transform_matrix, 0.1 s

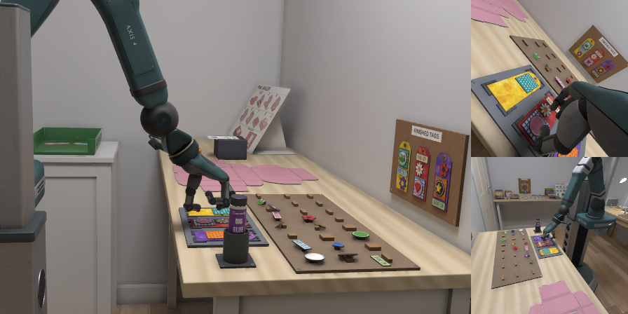R 148 -439 25, -1 -1 -100, 18 -98 0, 20, tips 17 22 106, 17 71 107, 6 43 74. Base. Camera -951 -278 343, 97 -19 -17, -18 -98 4
matrix: 0.985 0.175 -0.008 0.148 0.175 -0.985 -0.005 -0.439 -0.009 0.004 -1.000 0.025; gripper: 0.020; thumb: 0.017 0.022 0.106; index: 0.017 0.071 0.107; middle: 0.006 0.043 0.074
base: 0.000 0.000 0.000

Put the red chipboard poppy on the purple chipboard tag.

matrix: 0.984 0.176 -0.016 0.149 0.175 -0.984 -0.006 -0.475 -0.017 0.003 -1.000 0.033; gripper: 0.019; thumb: 0.017 0.023 0.106; middle: 0.007 0.043 0.074
